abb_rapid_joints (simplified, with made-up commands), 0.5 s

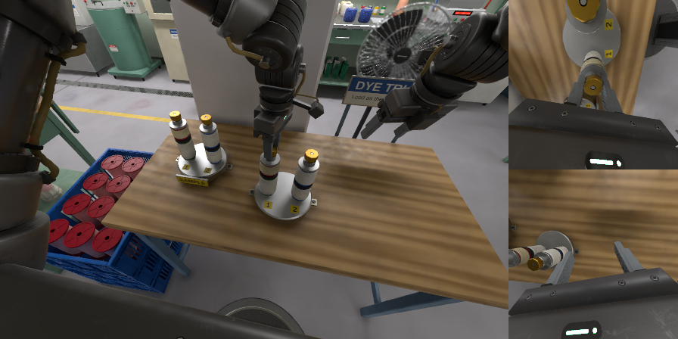R joints 138 31 -125 113 -57 16 -24, 546 -220 273, 33 9 -94, 26 -97 0, 74. L joints 133 -1 -128 99 -45 37 -99, 499 38 214, 0 0 -100, -95 32 0, 30. Torso joints 665. Base. Head 11 49. Camera 127 13 559, 65 12 -75, 19 -98 0
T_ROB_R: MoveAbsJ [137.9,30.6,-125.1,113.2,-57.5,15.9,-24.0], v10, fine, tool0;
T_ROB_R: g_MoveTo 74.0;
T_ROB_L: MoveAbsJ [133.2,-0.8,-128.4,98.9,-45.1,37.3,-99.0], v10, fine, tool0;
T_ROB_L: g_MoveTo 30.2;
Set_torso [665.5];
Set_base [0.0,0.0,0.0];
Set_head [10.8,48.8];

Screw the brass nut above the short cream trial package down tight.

T_ROB_R: MoveAbsJ [137.9,30.5,-125.1,113.1,-57.5,16.0,-24.0], v10, fine, tool0;
T_ROB_L: MoveAbsJ [133.8,-1.2,-129.6,98.8,-44.2,37.9,-121.2], v10, fine, tool0;
T_ROB_L: g_MoveTo 0.3;
